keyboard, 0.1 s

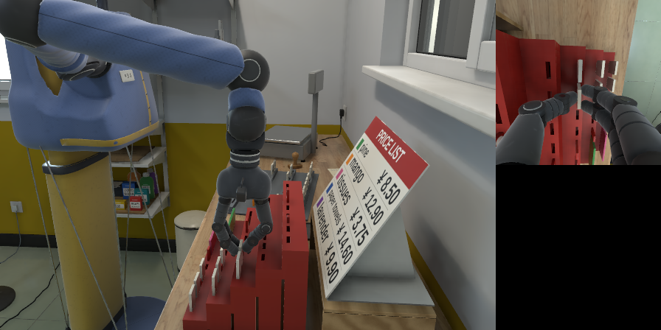R -16 426 791, -4 100 0, -99 -4 12, 4, tips 0 -12 176, 15 13 179, -15 14 178. Base. Camera 586, 0 30 95, 100 1 0

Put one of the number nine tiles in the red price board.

> d1 r4 z7 thumb 0 -4 0 index 0 3 0 middle 0 3 0
